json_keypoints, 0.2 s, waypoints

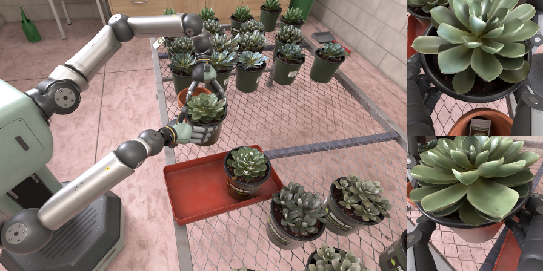R 479 476 183, 8 92 -38, 100 -10 -2, 109, tips 0 -65 146, 23 70 146, 0 62 146, -23 53 147. L 454 560 203, 43 -59 -68, -81 -59 0, 109, tips 0 64 149, 23 -78 144, 0 -62 146, -23 -49 148. Camera 816 -37 801, -35 57 -74, 84 55 3
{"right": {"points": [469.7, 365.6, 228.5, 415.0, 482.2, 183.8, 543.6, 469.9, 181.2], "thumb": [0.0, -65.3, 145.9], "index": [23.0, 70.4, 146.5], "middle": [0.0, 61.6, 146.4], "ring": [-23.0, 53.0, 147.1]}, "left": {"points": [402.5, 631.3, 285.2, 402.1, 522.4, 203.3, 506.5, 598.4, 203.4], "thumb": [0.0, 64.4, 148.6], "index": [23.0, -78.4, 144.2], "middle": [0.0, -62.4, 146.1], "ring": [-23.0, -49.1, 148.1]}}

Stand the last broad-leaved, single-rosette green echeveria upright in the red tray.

{"right": {"points": [464.0, 370.0, 231.2, 418.7, 486.8, 186.9, 532.1, 475.3, 187.2], "thumb": [0.0, -36.4, 147.9], "index": [23.0, 53.4, 150.5], "middle": [0.0, 42.6, 148.4], "ring": [-23.0, 41.0, 148.1]}, "left": {"points": [402.4, 626.0, 286.7, 409.0, 520.1, 206.5, 500.8, 588.9, 205.3], "thumb": [0.0, 41.8, 152.2], "index": [23.0, -58.2, 150.7], "middle": [0.0, -44.0, 147.9], "ring": [-23.0, -43.7, 148.4]}}
